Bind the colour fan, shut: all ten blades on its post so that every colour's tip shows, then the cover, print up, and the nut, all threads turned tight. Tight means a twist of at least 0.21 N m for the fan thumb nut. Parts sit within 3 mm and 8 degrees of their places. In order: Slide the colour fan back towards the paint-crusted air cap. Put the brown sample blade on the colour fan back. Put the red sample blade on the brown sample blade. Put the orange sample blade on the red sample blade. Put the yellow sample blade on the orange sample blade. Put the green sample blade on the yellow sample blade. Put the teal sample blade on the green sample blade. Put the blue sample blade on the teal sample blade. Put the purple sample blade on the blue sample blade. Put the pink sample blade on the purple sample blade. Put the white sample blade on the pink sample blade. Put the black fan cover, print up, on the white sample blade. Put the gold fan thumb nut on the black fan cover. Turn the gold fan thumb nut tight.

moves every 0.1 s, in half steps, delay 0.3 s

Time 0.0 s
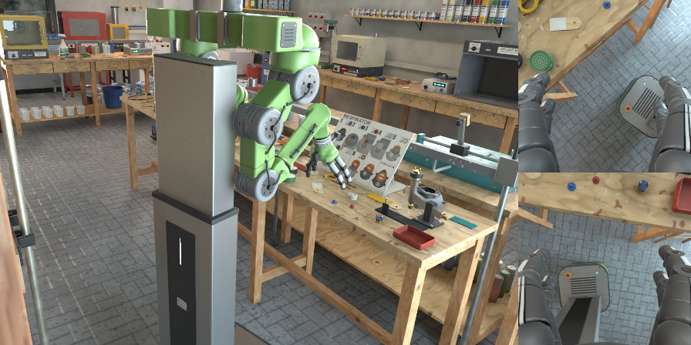C522 R567638597527592527573499431126t518426647i518574647m482574647r482426647e504618532 L513638660550587498489505401126t518574647i518426647m482426647r482574647e443624609

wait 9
R502500502 L502500502
R514500511500504502500t500506500i500494500m500494500r500506500 L512500514499498504500
R532502524499508504500t500512500i500489500m500489500r500511500 L527498531501496508500
R559506545497512508500i500489500m500489500r500511500 L552498562501494514500
R582508564496518511500t500509499i500489499m500489499r500511499 L570500586502492521500
R598506577496522513500t500506500i500489500m500489500r500511500 L573498603503486529500
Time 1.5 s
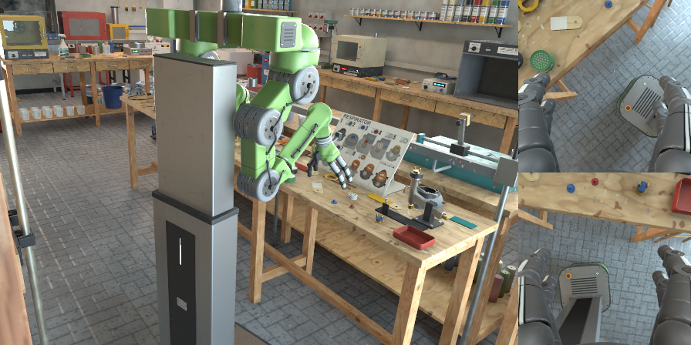C522 R570638600526593527571500429120t518432647i518568647m482568647r482432647e507620536 L516638663547588499490504401126t518574647i518426647m482426647r482574647e446623613

R601506579496524513500t500506500i500489500m500489500r500511500 L554496605504482535500
R603508573496528513500t500506500i500488500m500488500r500512500 L485494581500476543500
R594510556493536517500t500507500i500489499m500489499r500511499 L417494552498470544500
R558512504489556525500t500507500i500489494m500489494r500511494 L382494546498466532500
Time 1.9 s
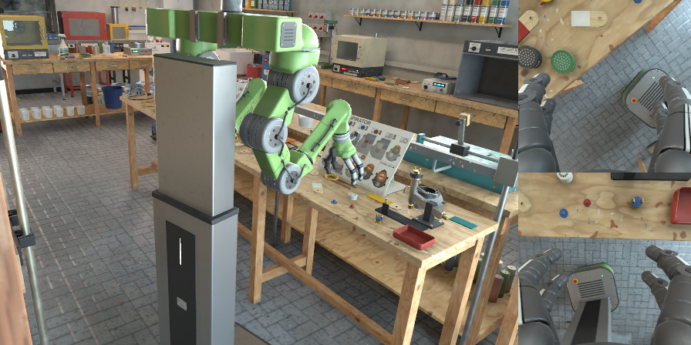C522 R589641615520596519559504419096t518442647i518554647m482554647r482446647e528620557 L529638684528596503498504400126t518574647i518426647m482426647r482574647e464617634

R521518453489576528500t500508500i500488489m500488489r500512489 L378494555499462518500
R512526431494590519500t500508499i500494493m500494493r500506493 L381498562501460508500e471472505
R522530433500596510500t500509495i500496493m500496493r500504493 L381500564502460502500e473484505
R531532439503598505500t500509491i500497494m500497494r500503494 L379500561502460500500
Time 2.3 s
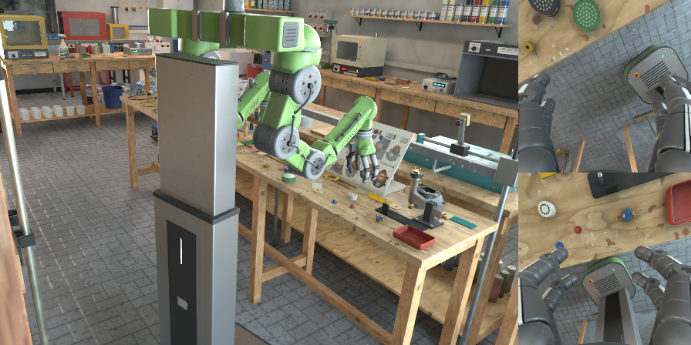C522 R602644617507600506522504403073t518451647i518539642m482539642r482460642e543614569 L508638696504600504521503402126t518574647i518426647m482426647r482574647e464606637

R535534441502598502500t500508490i500497495m500497495r500503495 L379500553502460500500
R535532441502598500500 L374498542502458502500
R531532439504598501500t500503495 L372500532502460502500
R526532436504598503500t500503498i500499500m500499500r500501500 L367498525504460501500
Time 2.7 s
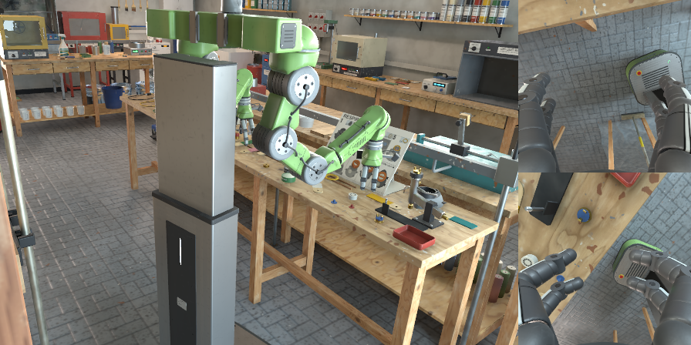C522 R608651603505600503452505412055t518462639i518534633m482534633r482466633e544620566 L483638709503600505548503412126t518574647i518426647m482426647r482574647e458604638

R520530436502596502500t500502502i500495499m500495499r500505499 L368496523506460501500
R509528439499588506500t500499502i500500499m500500499r500501500 L366498520510460502500
R500524445499576508500t500500499i500499500m500499500 L367500518514462502500
R495518460499554508500t500501496i500503500m500503500r500497500 L368500513515462505500
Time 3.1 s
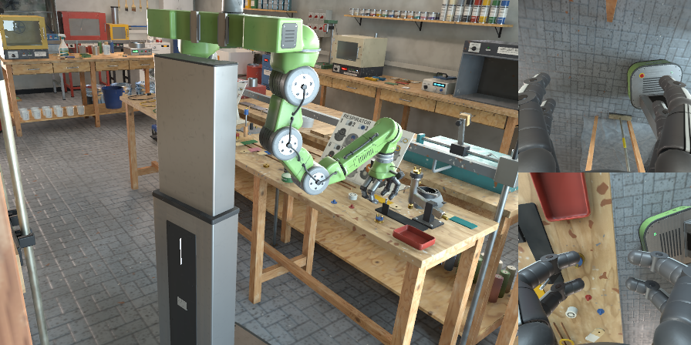C522 R614658590505600502406505466050t518466635i518533633m482533633r482467633e546627563 L456637715501600507572504430126t518574647i518426647m482426647r482574647e452603639

R494512475497534506500r500498500 L367498504515462505500
R496504487498516502500 L366498498517464505500
L367500492517464505500
Re490462498 L371498481517464507500
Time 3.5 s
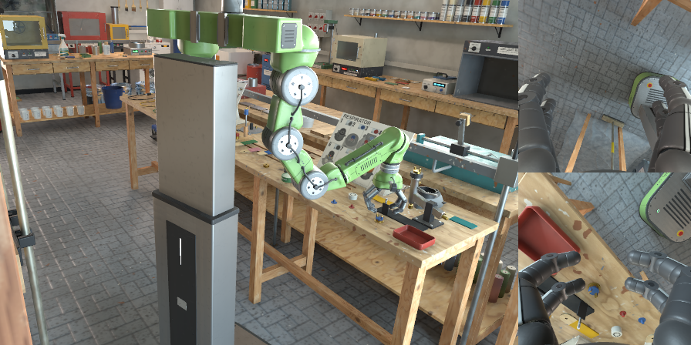C522 R614662582500600500400500508050t518467633i518533632m482533632r482467632e545628561 L429637719497599516588510453126t518574647i518426647m482426647r482574647e447606640

L383498471515468509500
Re490460498 L410500469511476508500
Re490460498 L444500474505484507500
Re490462498 L473498483503492505500
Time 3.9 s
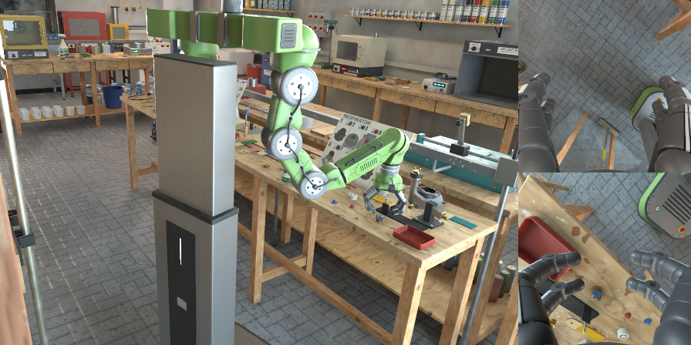C522 R614662581500600500401500510051t518467632i518534632m482534632r482467632e545628561 L402637716488596525596517478126t518574647i518426647m482426647r482574647e442610638

L491498492502496502500
hold
hold
hold
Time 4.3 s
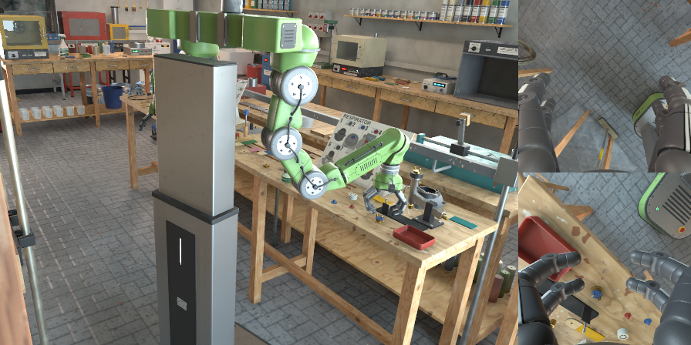C522 R614662581500600500401500510051t518467632i518534632m482534632r482467632e545628561 L394637712484595527597520486126t518574647i518426647m482426647r482574647e441611637

Re490462498
L496498497
R499498496 L497498495
hold
hold
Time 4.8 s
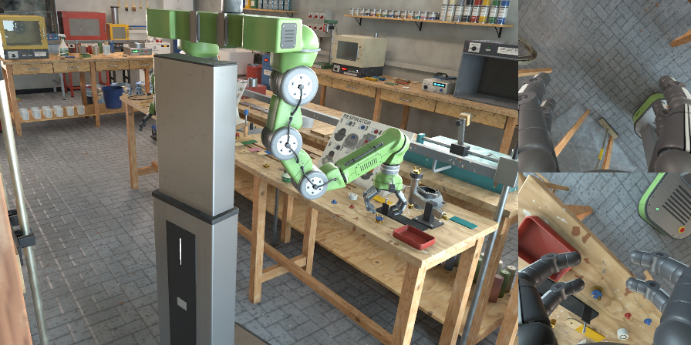C522 R614662581500600500401500510051t518467632i518534632m482534632r482467632e545628561 L394637713484595527597521486126t518574647i518426647m482426647r482574647e441611637

hold
B501502500
B506506500
B512513501
B519520501
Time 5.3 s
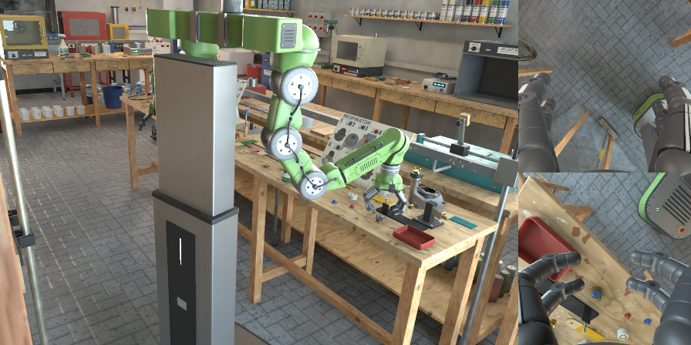C522 R614662581500600500401500510051t518467632i518534632m482534632r482467632e545628561 L394637712484595527597521486126t518574647i518426647m482426647r482574647e441611637

L498506510 B524527501
B530534502
B535540502
B539543502
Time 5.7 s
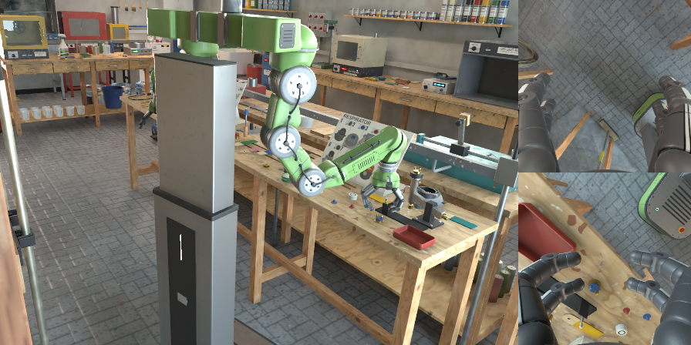C522 R612662591500600500400500510051t518467632i518534632m482534632r482467632e543628572 L393636722484595527597521486126t518574647i518426647m482426647r482574647e439611647

B542547502
B544549503
B546552503
B547552503
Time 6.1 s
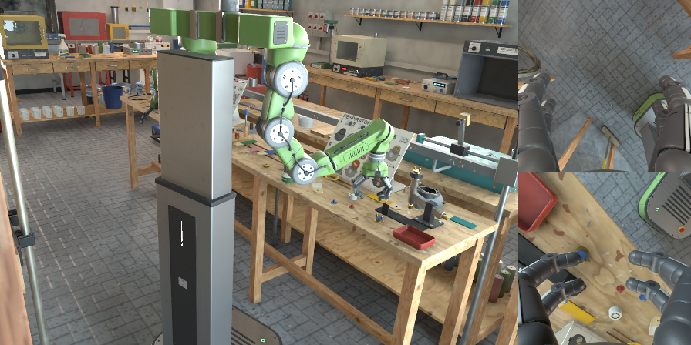C522 R609662617500600500400500509051t518467632i518534632m482534632r482467632e540628596 L388637746483595527597521487126t518574647i518426647m482426647r482574647e436611671

B547553503
B546551503
B544550502
B542546502
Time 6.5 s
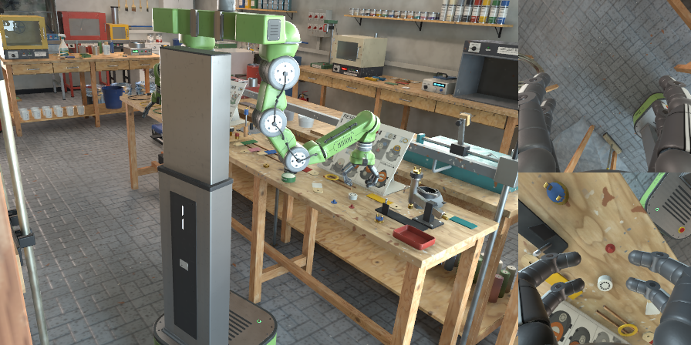C522 R605662648500600500400500508051t518467632i518534632m482534632r482467632e536628626 L383637775483595526597521488126t518574647i518426647m482426647r482574647e431611700

B538542502
B533537502
B528532502
B523526501
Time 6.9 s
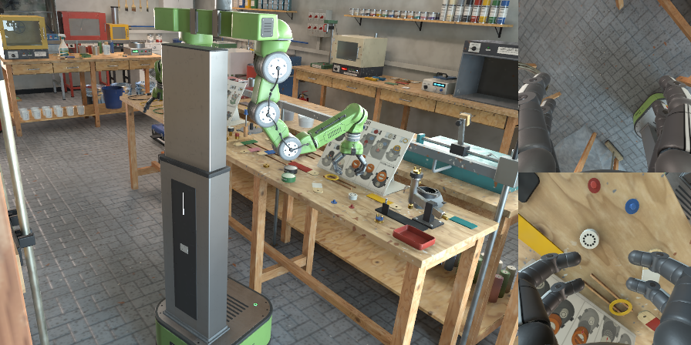C522 R600662675500600499400500508051t518467632i518534632m482534632r482467632e532628653 L378638802483595526597520488126t518574647i518426647m482426647r482574647e426611727

B517519501
B511512501
hold
hold
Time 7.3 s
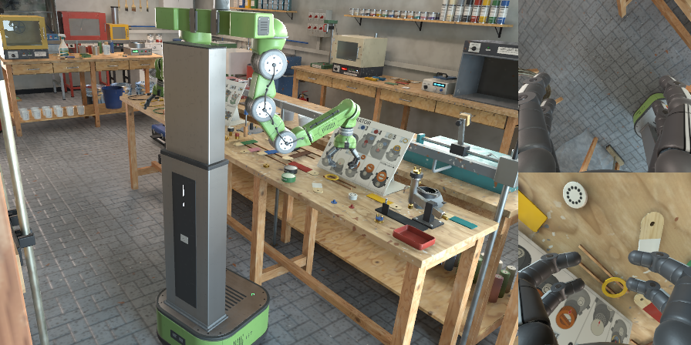C522 R598662691500600499400500507051t518467632i518534632m482534632r482467632e529628669 L375638816483595526597520489126t518574647i518426647m482426647r482574647e424611741

hold
hold
hold
hold
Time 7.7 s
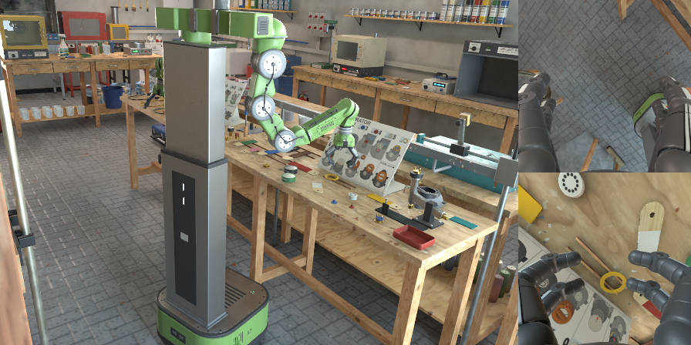C522 R598662692500600500400500507051t518467632i518534632m482534632r482467632e529628670 L374637817483595526597521489126t518574647i518426647m482426647r482574647e423611743

hold
hold
hold
hold
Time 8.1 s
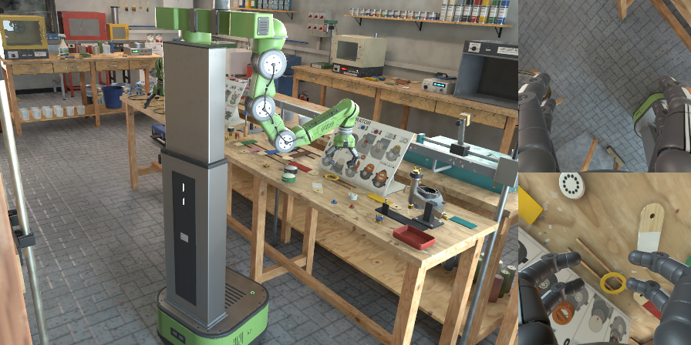C522 R598662692500600500400500507051t518467632i518534632m482534632r482467632e529628670 L374637817483595526597521489126t518574647i518426647m482426647r482574647e423611743

R506500491500510498500
R513500486503524496500
R525500474503544494500e507504495
R535502464504564491500e507502493
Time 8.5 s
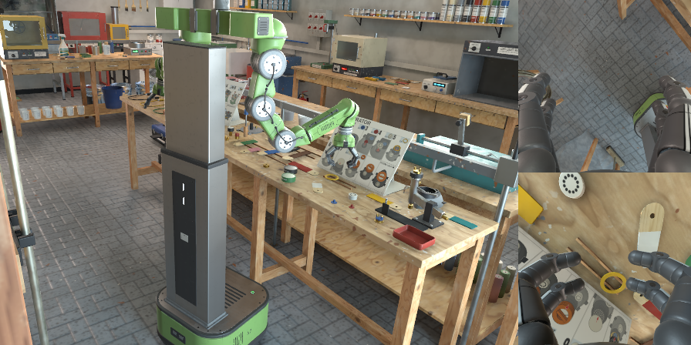C522 R598662692501600500400501510051t518467632i518534632m482534632r482467632e529628670 L374637817483595526597521489126t518574647i518426647m482426647r482574647e423611743

R541504451506580487500
R543504441511590486500
R542500436513594484500
R542502435513596482500
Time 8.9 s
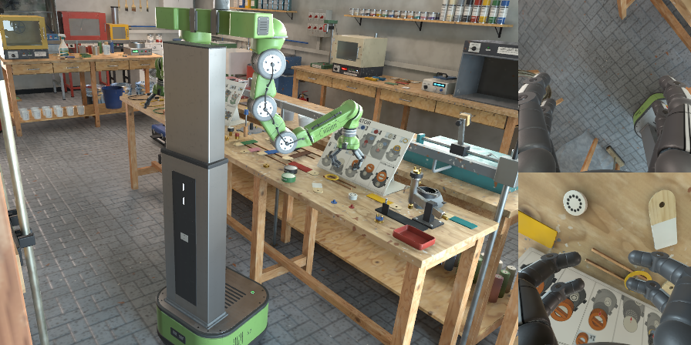C522 R605663685507600501414506551051t518467632i518534632m482534632r482467632e531629669 L374637817483595526597521489126t518574647i518426647m482426647r482574647e423611743

R541502430515598482500
R538502428517596483500
R536502425517596485500
R535502421519596487500
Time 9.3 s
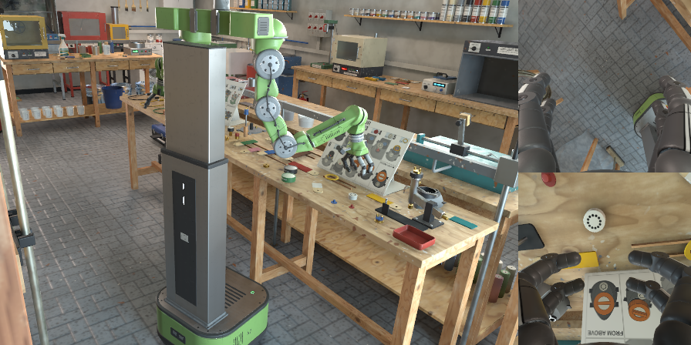C522 R615663671520598502468505595051t518467632i518534632m482534632r482467632e532632666 L374637817483595526597521489126t518574647i518426647m482426647r482574647e423611743

R531504416520596491500
R529504416521594496500
R522504425519586497500
R516504434515572497500
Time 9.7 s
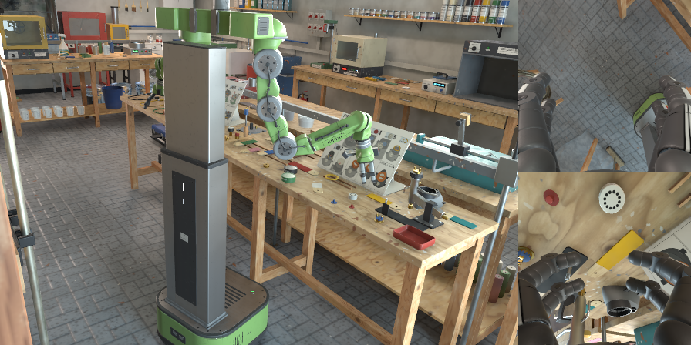C522 R623664654529596498538491592051t518467632i518534632m482534632r482467632e534632662 L374637817483595526597521489126t518574647i518426647m482426647r482574647e423611743

R510510455511546498500
R504514476504522499500
R499510492500508498500
hold
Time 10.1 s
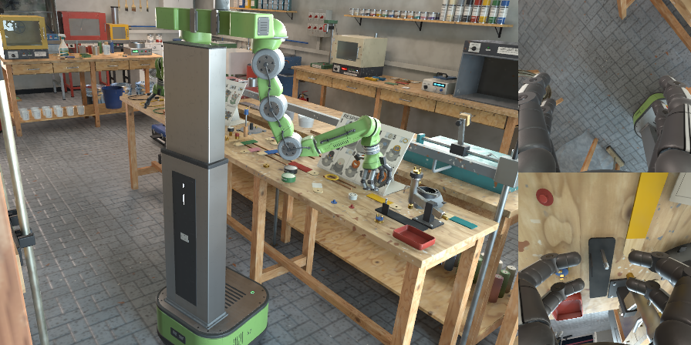C522 R627666641528596495577480560051t518467632i518534632m482534632r482467632e538631659 L375637817483595526597521489126t518574647i518426647m482426647r482574647e423611743

R498500500
hold
R500500498t500503498i500497498m500496498r500503498
R506502487495500503500t500508498i500491498m500491498r500508498
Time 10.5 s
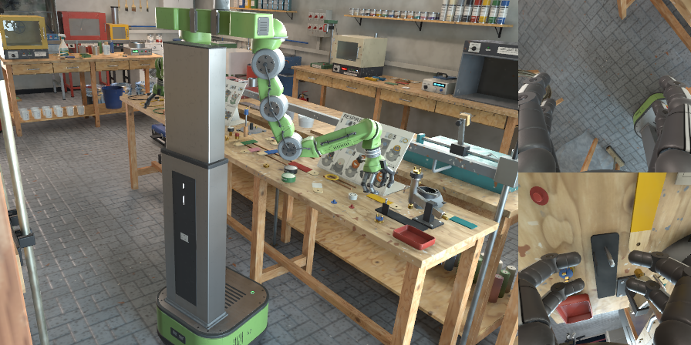C522 R627667640529596494579480557051t518467632i518534632m482534632r482467632e538631659 L374637817483595526597521489126t518574647i518426647m482426647r482574647e423611743

R517506473489500506500t500511499i500487499m500488499r500512499
R531512453482502511500i500489500m500489500r500511500
R539520440477502514500t500506500i500495500m500495500r500505500
R537526444478502510500i500495500m500495500r500505500
R526530460484502507500t500501500
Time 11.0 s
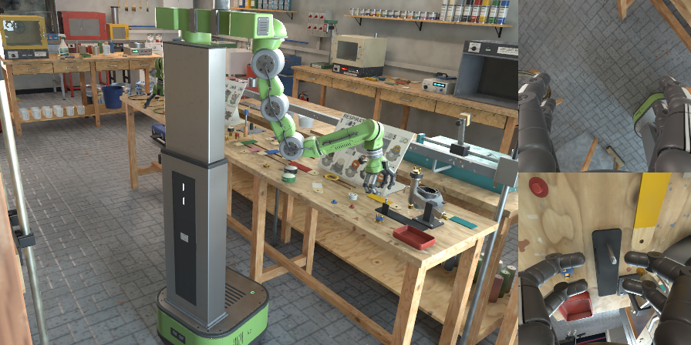C522 R630668636526596489580485558033t518476631i518525631m482525631r482475631e543629658 L374637817483595526597521489126t518574647i518426647m482426647r482574647e423611743

R512536478491500504500t500501500m500497500
R504540491i500499500m500499500
R499540496498500498500t500501499i500496498m500495498r500505498
R498530498t500501500i500499500m500499500r500501500
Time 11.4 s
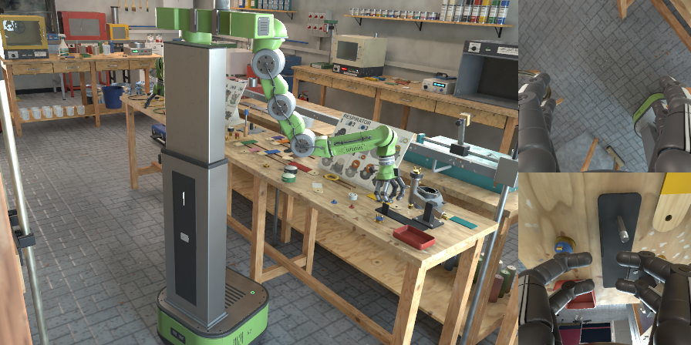C522 R637675625517595476582500558023t518480631i518519631m482519631r482481631e551626656 L375637817483595526597521489126t518574647i518426647m482426647r482574647e423611743

R498516498t500502499i500497499m500497499r500503499
Rt500501501i500501501m500502501r500498501
Rt500501500
Rt500502500i500498500m500498500r500502500
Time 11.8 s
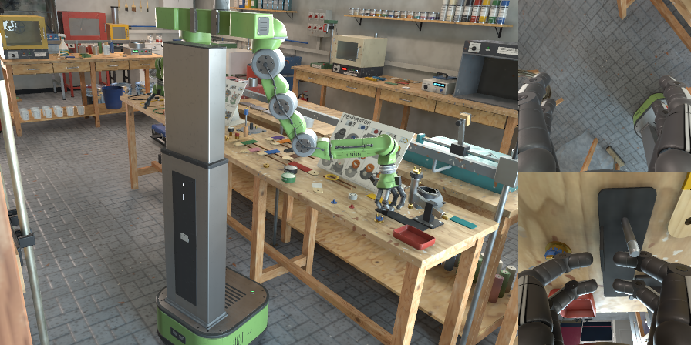C522 R637682624518595475581500558020t518481630i518517630m482516630r482484630e551626656 L374637817483595526597521489126t518574647i518426647m482426647r482574647e423611743

Rt500505500i500495500m500495500r500505500
Rt500505500m500495500
Rt500505500i500495500m500495500r500505500
Rt500504500i500495500m500495500r500505500
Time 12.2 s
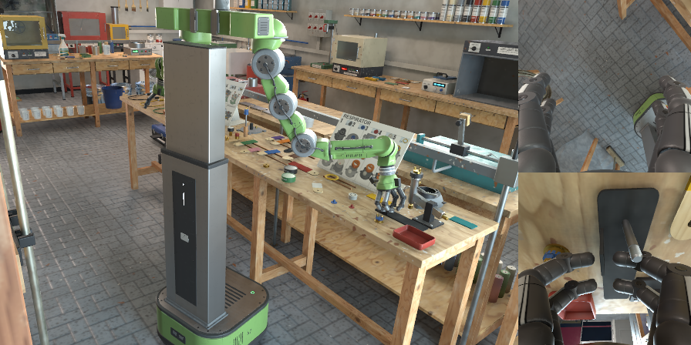C522 R637683624518595475581500558016t518483630i518515630m482516630r482484631e551626656 L375637817483595526597521489126t518574647i518426647m482426647r482574647e423611743

Rt500503500i500495500m500495500r500505500
Rt500503500i500495500m500495500r500505500
Rt500504500i500495500m500495500r500505500
Rt500504500i500496500m500496500r500504500
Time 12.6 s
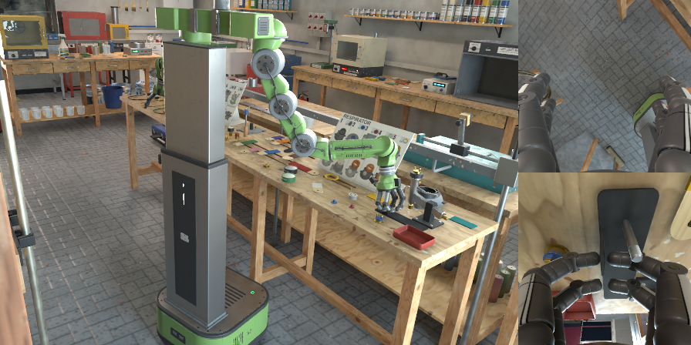C522 R637683624518595475581500558004t518489631i518509630m482510630r482490631e550626656 L375637817483595526597521489126t518574647i518426647m482426647r482574647e423611743

Rt500502498i500496497m500496497r500504497
Rt500505495i500491493m500491493r500509493
Rt500508493i500486489m500487490r500513490
Ri500487491m500488492
Rt500508495i500486492m500487493r500513492
